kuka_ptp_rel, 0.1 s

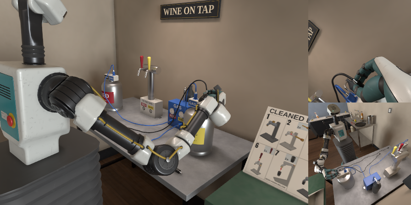R joints 37 37 87 90 -39 38, 673 -313 1061, 42 91 -2, 90 -42 13, 9, tips 16 35 123, 23 59 124, 5 60 124, -10 43 56, -22 41 51. Torso joints 282. Base. Camera -306 -753 1363, 75 59 -32, 62 -79 1

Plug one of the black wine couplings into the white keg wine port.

PTP_REL {A1 -0.15, A2 0.03, A3 -0.11, A4 0.32, A5 0.09, A6 -0.37}
GRIP(0.0)
